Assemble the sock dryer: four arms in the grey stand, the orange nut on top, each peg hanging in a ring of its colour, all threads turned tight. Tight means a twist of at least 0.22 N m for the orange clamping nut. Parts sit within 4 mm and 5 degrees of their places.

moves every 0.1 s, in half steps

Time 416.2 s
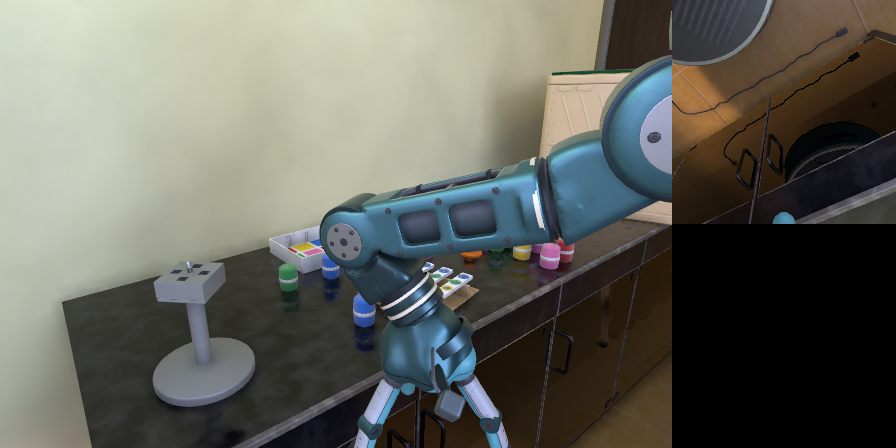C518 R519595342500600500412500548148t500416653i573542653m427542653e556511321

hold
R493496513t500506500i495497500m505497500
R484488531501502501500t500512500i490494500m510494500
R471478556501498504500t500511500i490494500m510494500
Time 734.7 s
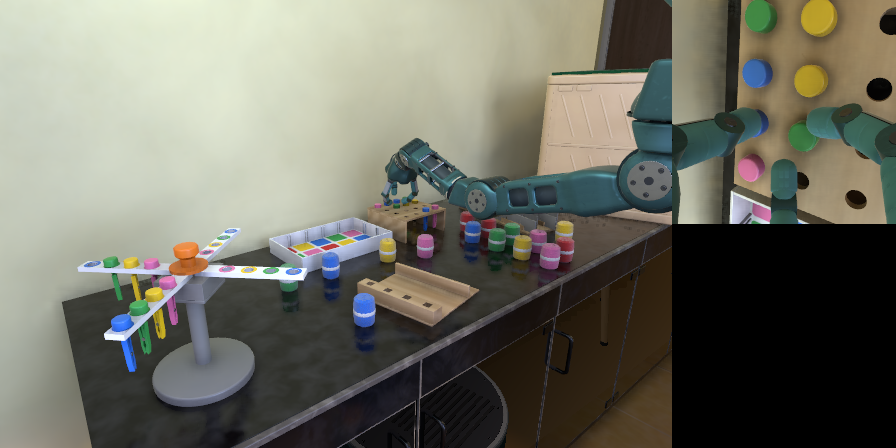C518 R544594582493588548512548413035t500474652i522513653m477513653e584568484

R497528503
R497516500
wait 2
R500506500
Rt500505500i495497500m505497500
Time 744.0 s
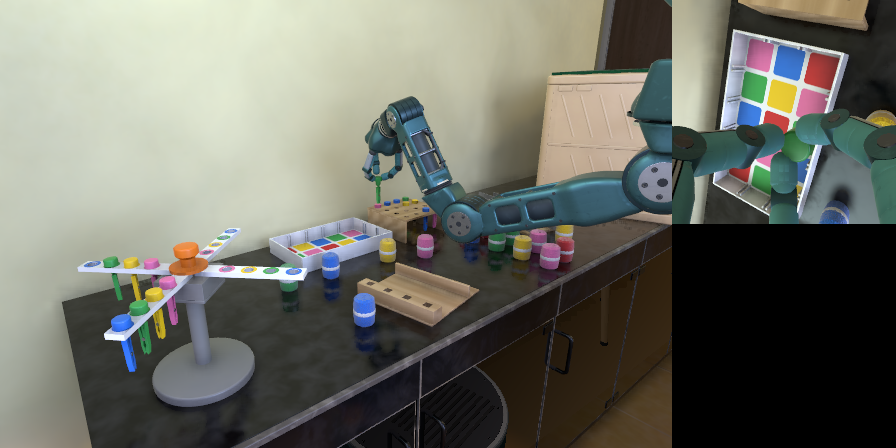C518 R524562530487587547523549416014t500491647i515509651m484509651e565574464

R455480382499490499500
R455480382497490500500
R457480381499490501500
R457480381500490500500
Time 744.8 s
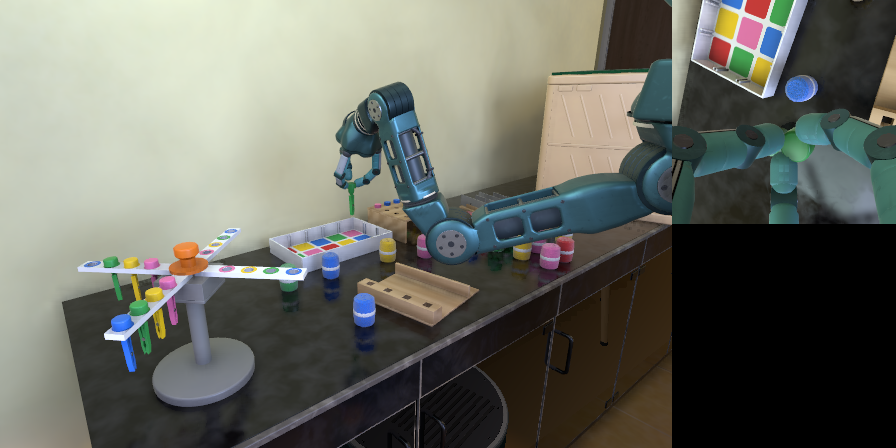C518 R504554481480587544536549420013t500491647i515509651m484509651e549572434

R458480382500488500500
R458480382499488499500
R457480383499486499500
R457480383499486501500
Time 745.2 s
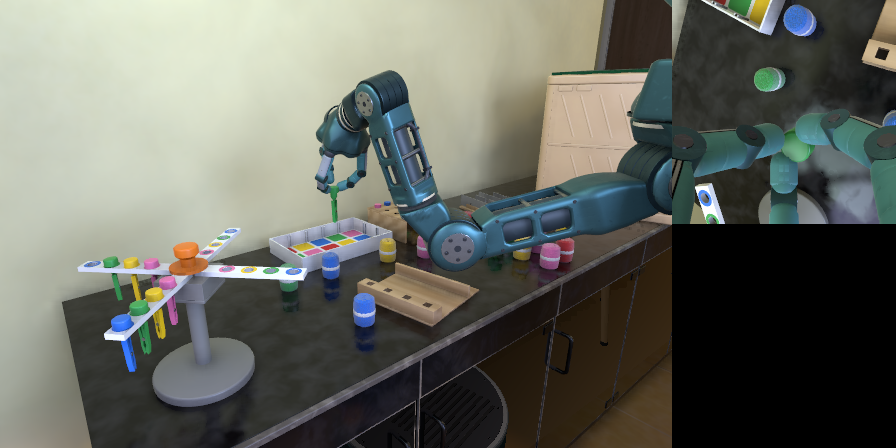C518 R494550456476588542543548424013t500491647i515509651m484509651e545567417

R457480383499486501500
R457480381500486500500
R457480381500486500500
R458480382500486500500
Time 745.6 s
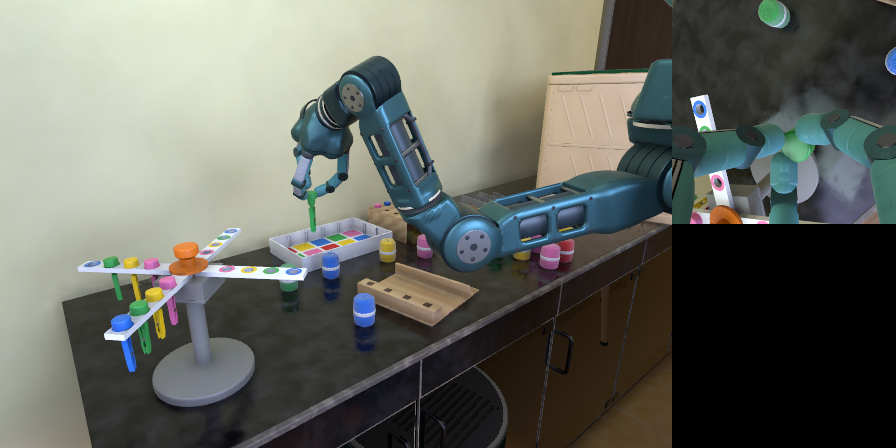C518 R484546431472588540551548429013t500491647i515509651m484509651e544559401

R458482385499486501500
R460484392499486501500
R464486404499486501500
R472490426500490500500
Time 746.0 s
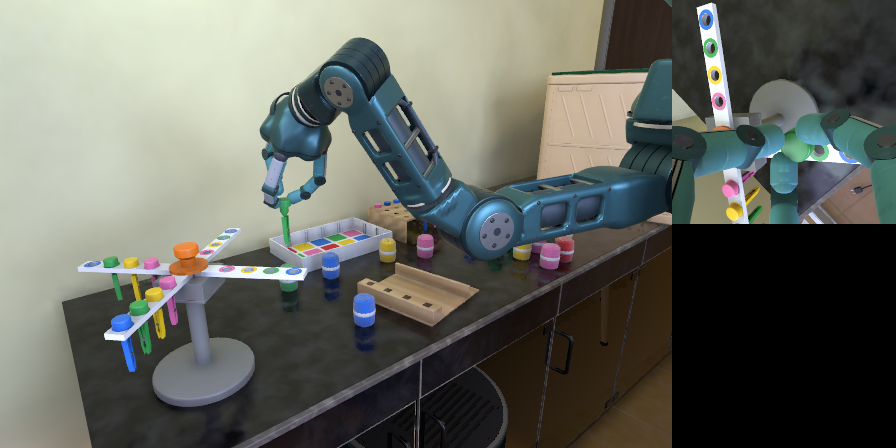C518 R475542408469588537557548434013t500491647i515509651m484509651e546549389

R481494445500492500500
R485496461
R490496470499496501500
R494496480
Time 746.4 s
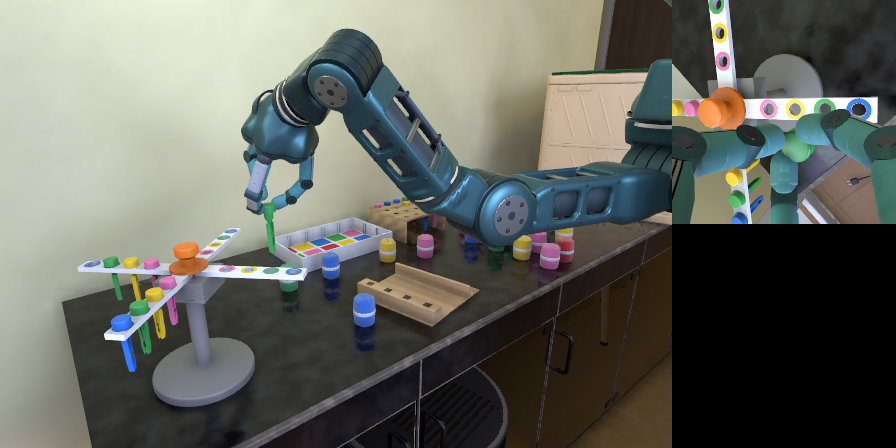C518 R471542399467588536560548436013t500491647i515509651m484509651e547543385

R496498487499498501500
R497498492
R499500496500498500500
hold
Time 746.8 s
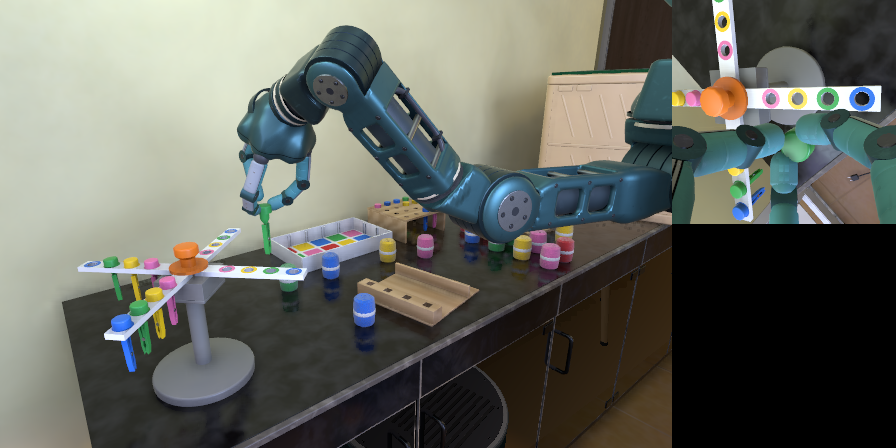C518 R470541397467588535561548437013t500491647i515509651m484509651e548541384

hold
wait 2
R501500501
hold
R501500501
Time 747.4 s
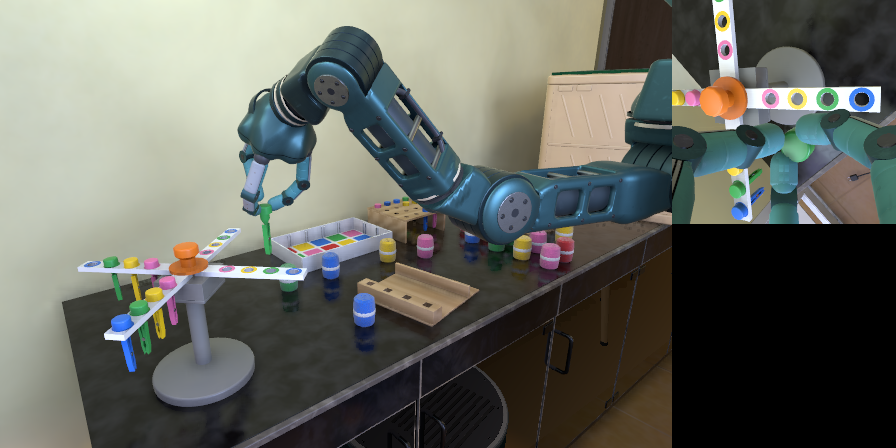C518 R471541397466588535561548437013t500491647i515509651m484509651e548542384

hold
R501500501
hold
R500504506t500501500i484491491m516491491
R496516516
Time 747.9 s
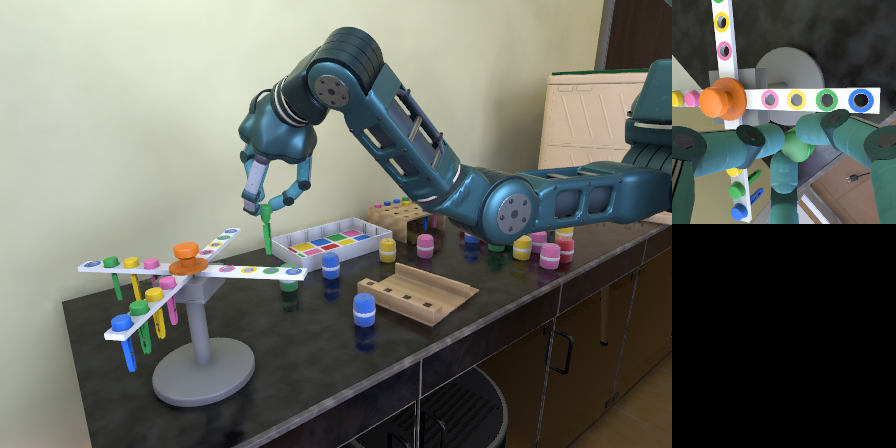C518 R471542397466588535561548437013t500491647i515509651m484509651e547543384

R496526521
R496530518
R499528513t500501500
R500522503
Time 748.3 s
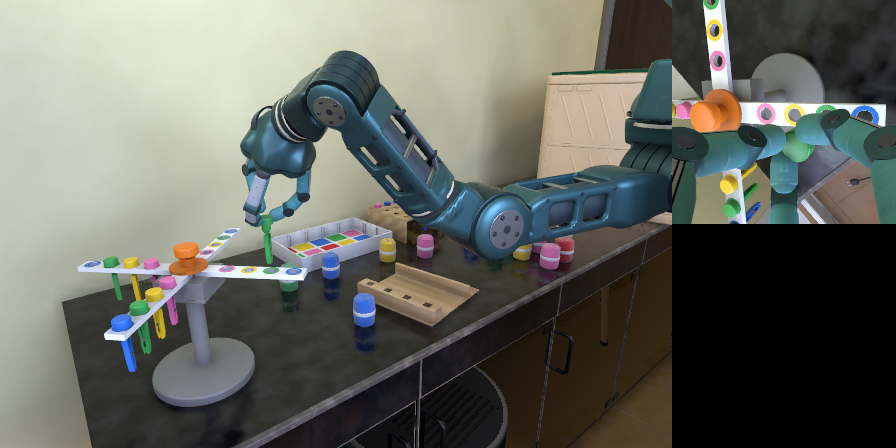C518 R470547401466588535561548437013t500492647i515509651m484509651e547549386

R501520499
R501520499
R500520500
hold
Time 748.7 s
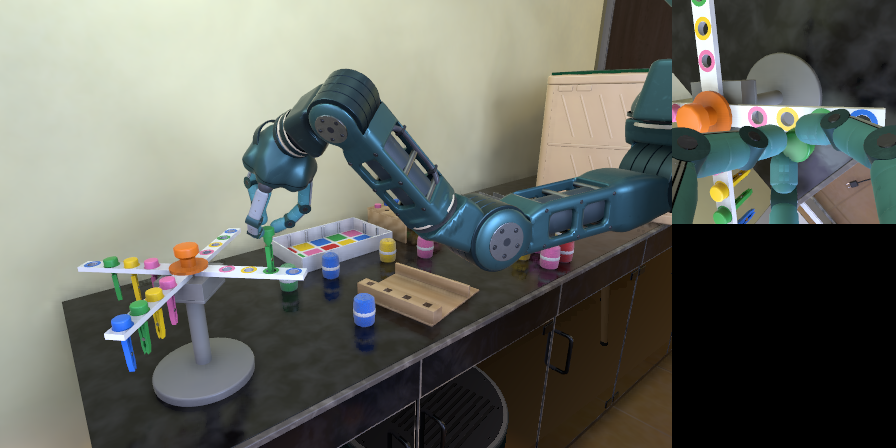C518 R470552401466588535561548437012t500493647i515509651m484509651e547553386

R500504503
hold
hold
R500520500
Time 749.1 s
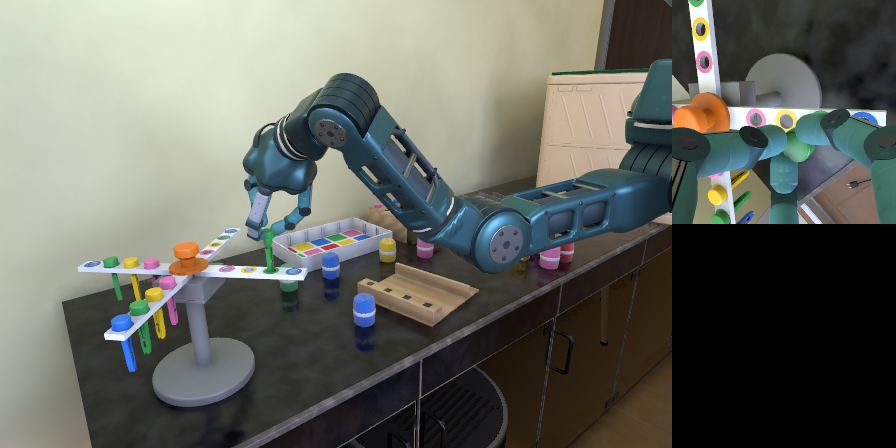C518 R470552401466588535561548437012t500493647i515509651m484509651e547553387

R501540499
R500550500
R499544499
R500536500
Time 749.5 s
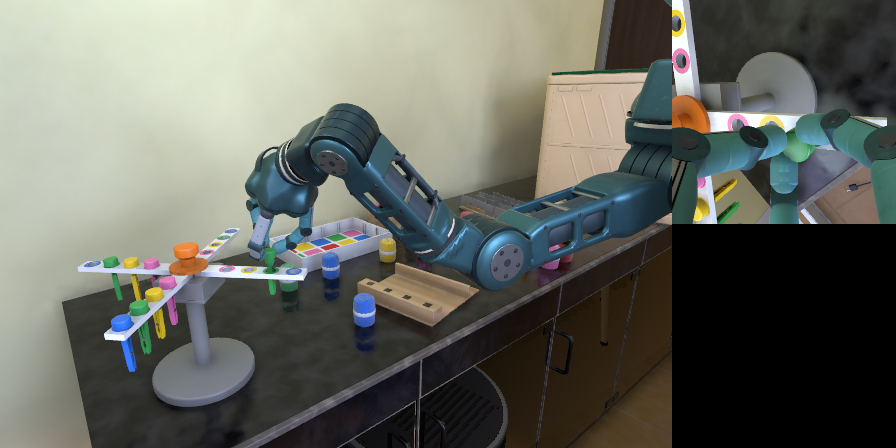C518 R470561401466588535561548437012t500493647i515509651m484509651e548561387

R501526499
R499522501
R499522501
R499528501m516491491
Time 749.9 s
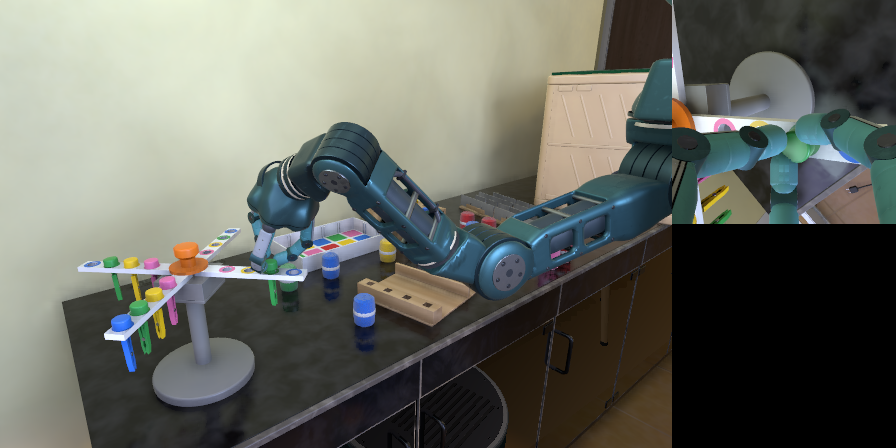C518 R470565401466587535560549437012t500493647i515509651m484509651e549564387

R496528501
R496522501
hold
hold
R496522501
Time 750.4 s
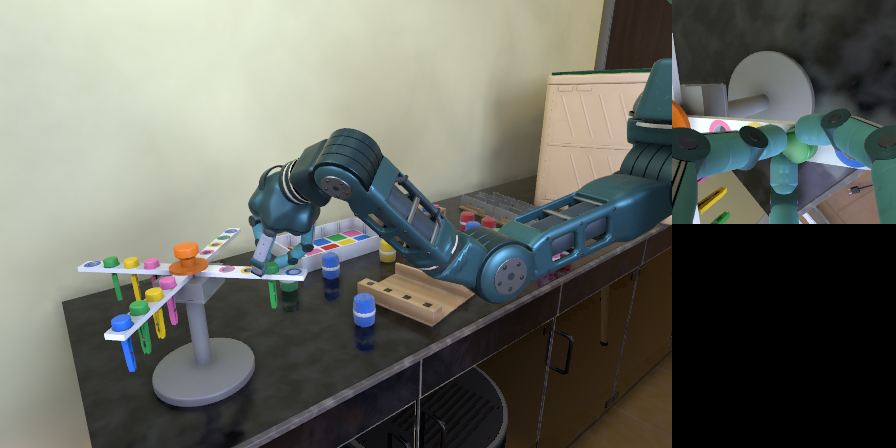C518 R470566401465587535560549437012t500493647i515509650m484509650e550565387

R497518503
R499508501
R501500501t500499500i485491492m515491492
R501500501500500497500t500493502i492495496m508495496
R501500501t500486505i502501500m498501500
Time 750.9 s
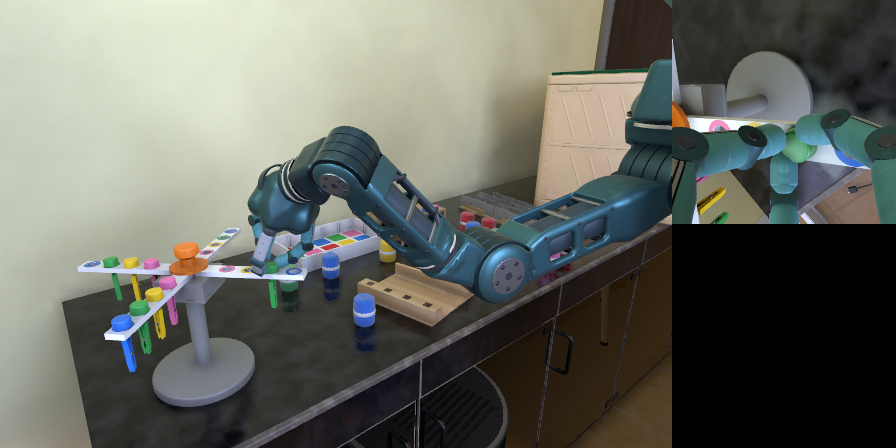C518 R470566401466588535561548437014t500491647i515509651m484509651e549565387

Rt500484505i507504502m494504502
Ri507504502m493504502
Ri507504502m493504502
Ri507504502
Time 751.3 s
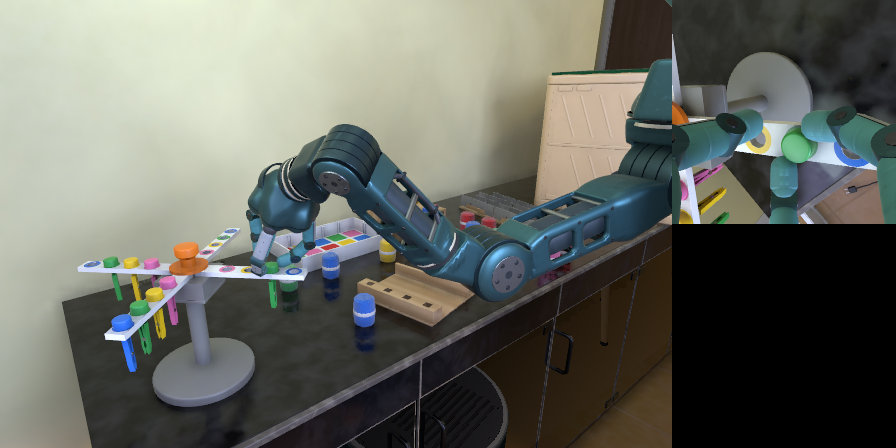C518 R470566401466588535561548437031t500475652i520512652m480511651e549564387

R499504499i504503501m494504502
R499496499t500499500i500500499
R499478499i498499499m493504502
R503460508500502500500i498499500m496502502
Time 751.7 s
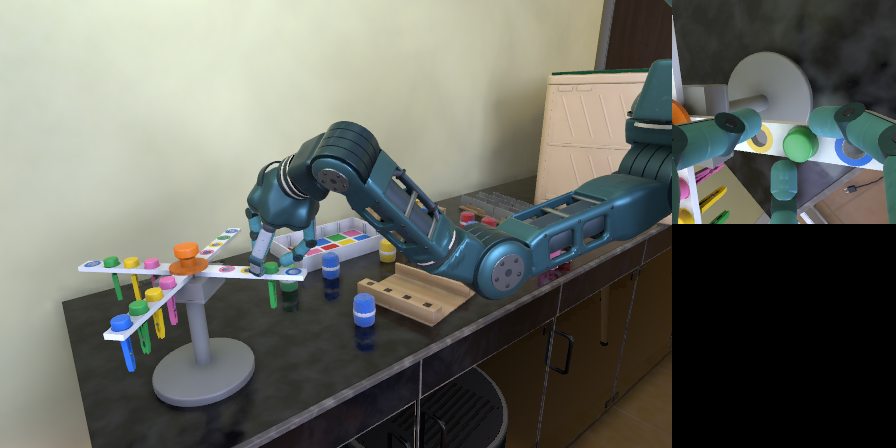C518 R470564401467588534561548437038t500474652i523513652m475514653e549563387

R515448528500504500500m501499500
R525452555501508501500m503498499
R537474588501512501500m503498499
R544496610501514501500
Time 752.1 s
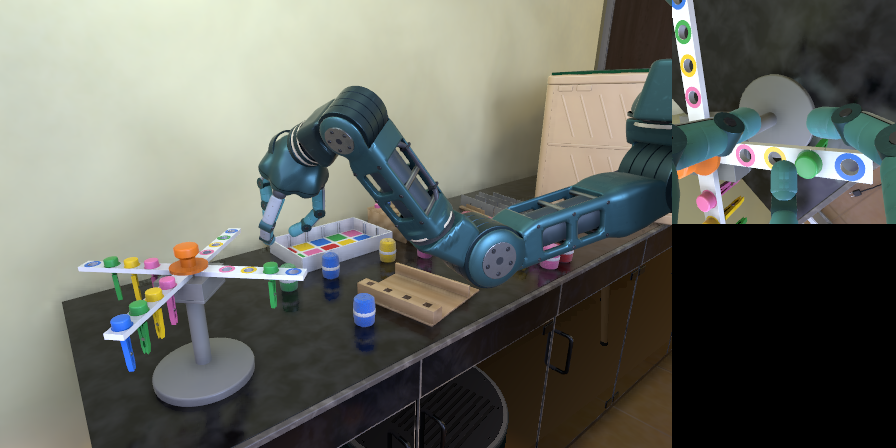C518 R475555412468587537557549434036t500474652i522513653m477514653e547562392

R549512617501516501500
R550518615503516500500
R550522615503516500500
R549522614503516500500
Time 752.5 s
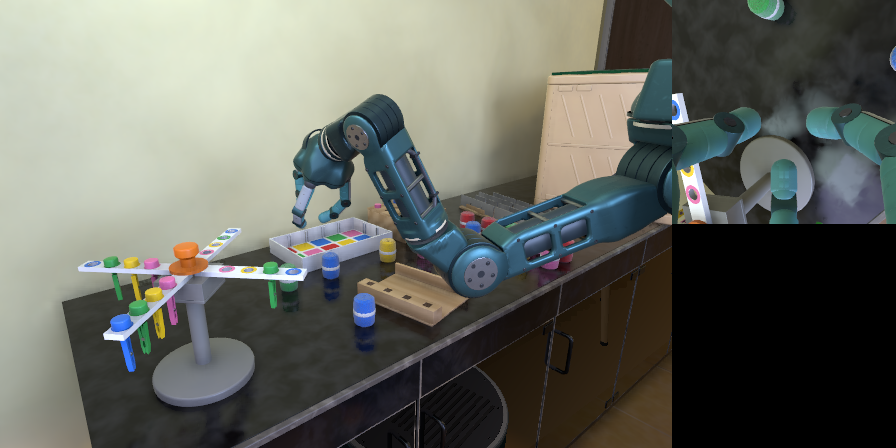C518 R486558436471587541549550429035t500474652i522513653m477513653e548572405

R549524614504516501500
R549522614504516501500
R549522614504516501500
R549522614504516501500
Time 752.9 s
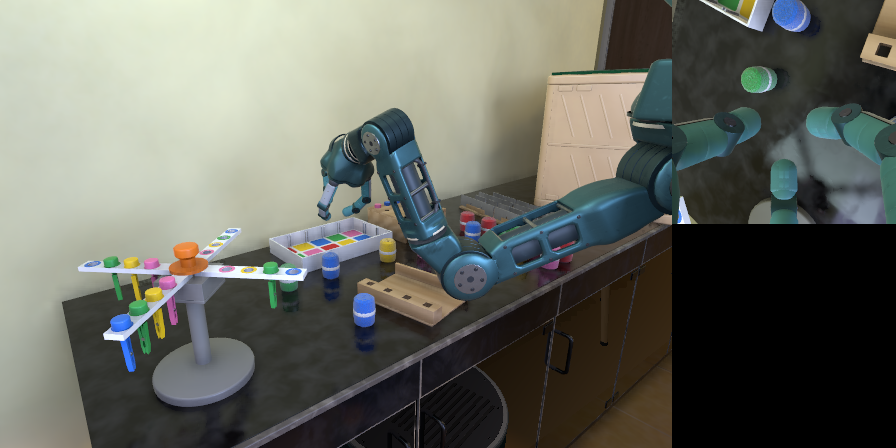C518 R497563460475585546540552425035t500474652i522513653m477513653e551581419

R550522612504516501500
R550522612504514501500
R549522614504514501500
R549524614504514501500
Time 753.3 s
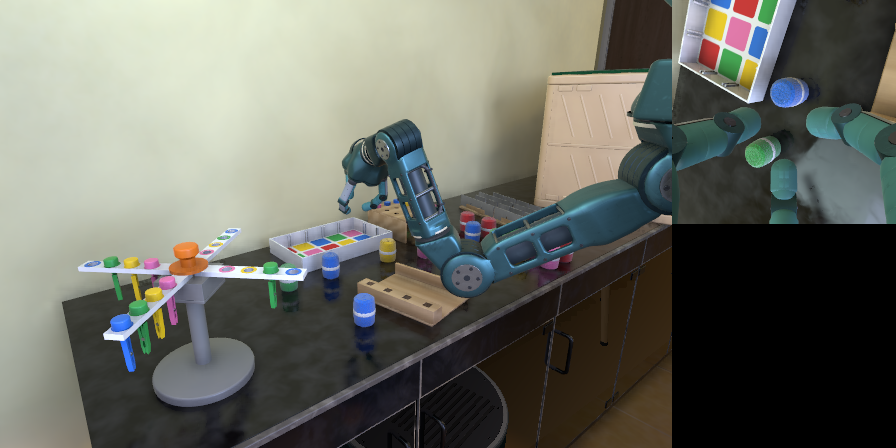C518 R508568484479584551531555422035t500474652i522513653m477513653e557587433

R549522614504514501500
R549522614504514501500
R549522614504514501500
R549522614504514501500
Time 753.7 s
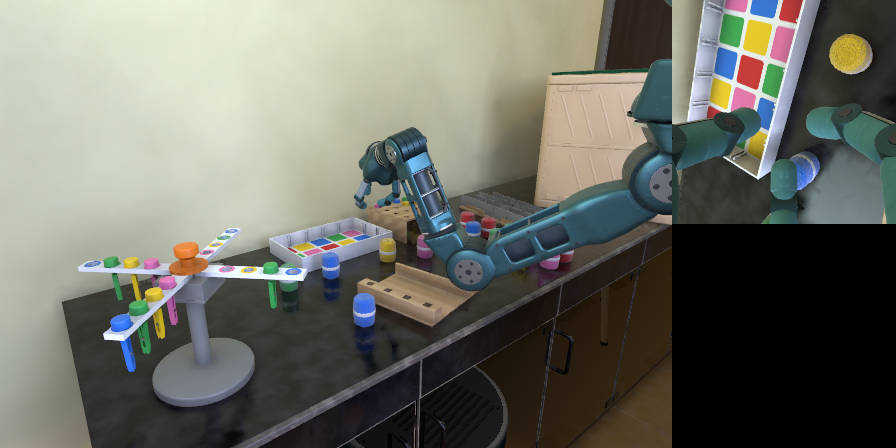C518 R519573508484582555523557421035t500474652i522513653m477513653e564591446

R550522612504514501500
R550522612504512501500
R549522614504512501500
R549522614504512501500
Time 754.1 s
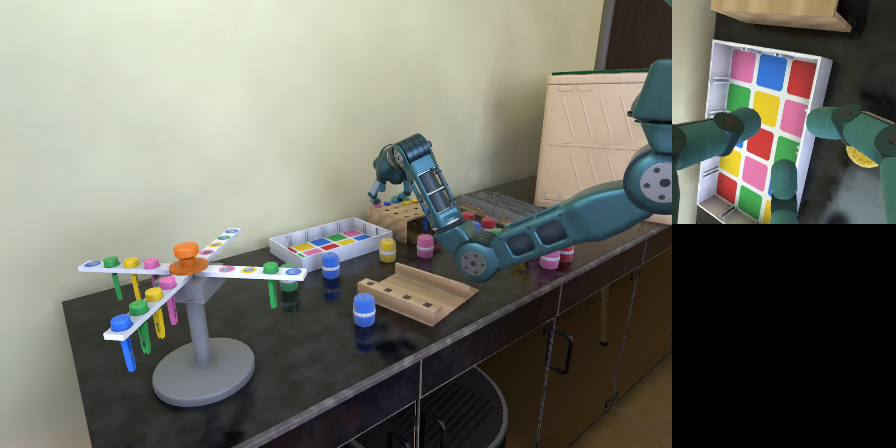C518 R531577532489581558515559421035t500474652i522513653m477513653e573592458

R547522612506510500500
R547522612506510500500
R550520612504510501500
R547520609504510501500
